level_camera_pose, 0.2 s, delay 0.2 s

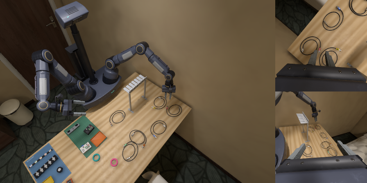R -362 850 496, 88 43 19, 34 -29 -89, 110. L 260 1092 740, 3 94 -33, -99 7 11, 27. Base. Camera 1271, -1 80 60, 100 1 0
R409713374588543519534471411110 L565773435503594467401507511027 B500500500

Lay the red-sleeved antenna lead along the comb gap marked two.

R410713374 L572793436492596472404500528027
